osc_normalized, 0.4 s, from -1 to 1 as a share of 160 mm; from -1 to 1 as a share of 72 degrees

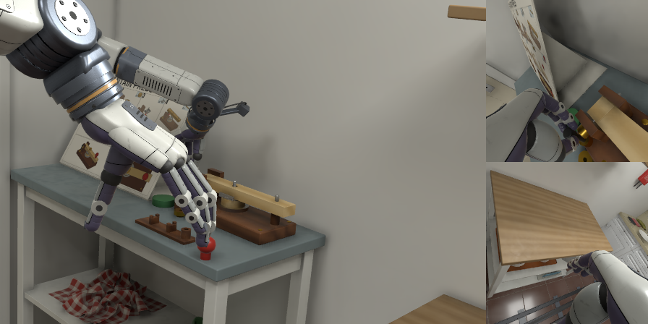R 488 -282 1161, 0 0 -100, 100 0 0, 96, tips 15 -12 123, 21 106 124, 4 106 125, -13 107 122, -28 104 102. L 484 604 982, 0 0 -100, 53 -85 0, 8, tips 16 -34 124, 24 -54 125, 6 -58 125, -10 -43 56, -22 -42 50. Base. Camera 562 -963 1409, 3 97 -24, 100 -1 8

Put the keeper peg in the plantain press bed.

[0.000, 0.000, 0.000, 0.000, 0.000, 0.000, -1.00, 0.000, 0.000, 0.000, 0.000, 0.000, 0.000, 0.000, 0.000, 0.000, 0.000, 0.000, 0.000, 0.000, 0.000, 0.000, 0.000, -0.002, 0.018, 0.000, 0.000, 0.000, 0.80, 0.000, 0.100, 0.030, 0.008, -0.045, 0.012, 0.002, -0.069, 0.026, 0.000, 0.000, 0.000, 0.000, 0.000, 0.000, 0.000, 0.000, 0.000]
